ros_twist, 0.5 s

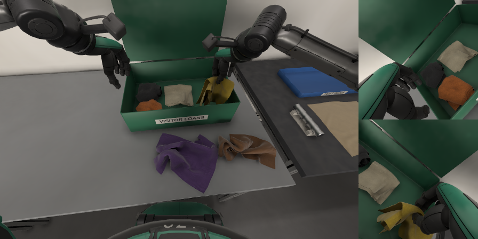R 539 -136 165, -1 0 -100, 99 14 -1, 0, tips 14 42 122, 21 57 125, 4 58 125, -13 53 122, -28 55 109. L 478 172 220, 0 1 -100, -99 15 0, 43, tips 15 -18 125, 21 -76 126, 4 -76 126, -13 -77 122, -28 -79 109. Base. Head 0 46. Camera 139 0 473, 59 0 -81, 0 -100 0

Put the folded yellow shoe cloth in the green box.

right_twist: {linear: {x: 0.038, y: 0.004, z: -0.080}, angular: {x: -0.02, y: 0.13, z: 0.00}}
right_gripper: {position: 0.000}
right_thumb: {thumb_x: 0.000, thumb_y: 0.000, thumb_z: 0.000}
right_index: {index_x: 0.000, index_y: 0.000, index_z: 0.000}
right_middle: {middle_x: 0.000, middle_y: 0.000, middle_z: 0.000}
right_ring: {ring_x: 0.000, ring_y: 0.000, ring_z: 0.000}
right_little: {little_x: 0.000, little_y: 0.000, little_z: 0.000}
left_twist: {linear: {x: 0.000, y: 0.000, z: 0.000}, angular: {x: 0.00, y: 0.00, z: 0.00}}
left_gripper: {position: 0.043}
left_thumb: {thumb_x: 0.000, thumb_y: 0.000, thumb_z: 0.000}
left_index: {index_x: 0.000, index_y: 0.000, index_z: 0.000}
left_middle: {middle_x: 0.000, middle_y: 0.000, middle_z: 0.000}
left_ring: {ring_x: 0.000, ring_y: 0.000, ring_z: 0.000}
left_little: {little_x: 0.000, little_y: 0.000, little_z: 0.000}
cmd_vel: {linear: {x: 0.000, y: 0.000}, angular: {z: 0.000}}
head: {pan: 0.00, tilt: 0.00}
